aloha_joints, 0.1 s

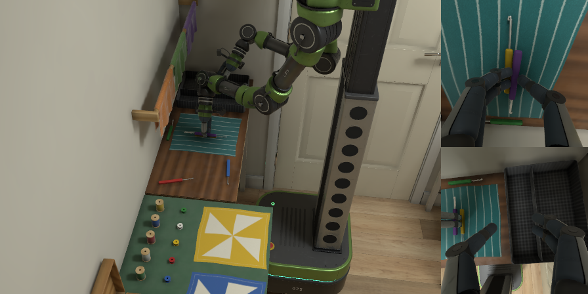R joints 16 -19 121 46 -87 66, 436 -222 162, 50 0 -87, 0 -100 0, 59, tips 0 -39 145, 12 37 147, -12 37 147. L joints -37 18 63 -32 -106 -55, 470 -4 35, 0 0 -100, 0 100 0, 8, tips 0 13 145, 12 -12 147, -12 -12 147. Torso joints 728. Base. Camera 181 1669 1506, 10 -73 -68, -99 -13 0
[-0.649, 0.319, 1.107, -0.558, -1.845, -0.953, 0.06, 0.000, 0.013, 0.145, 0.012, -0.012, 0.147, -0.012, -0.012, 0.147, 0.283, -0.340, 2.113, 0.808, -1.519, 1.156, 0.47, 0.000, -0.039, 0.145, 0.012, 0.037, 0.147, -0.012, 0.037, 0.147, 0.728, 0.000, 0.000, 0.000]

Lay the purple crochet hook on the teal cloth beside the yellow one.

[-0.650, 0.323, 1.094, -0.556, -1.837, -0.947, 0.00, 0.000, 0.002, 0.141, 0.012, -0.002, 0.143, -0.012, -0.005, 0.144, 0.283, -0.340, 2.113, 0.808, -1.519, 1.156, 0.47, 0.000, -0.039, 0.145, 0.012, 0.038, 0.146, -0.012, 0.038, 0.146, 0.728, 0.000, 0.000, 0.000]
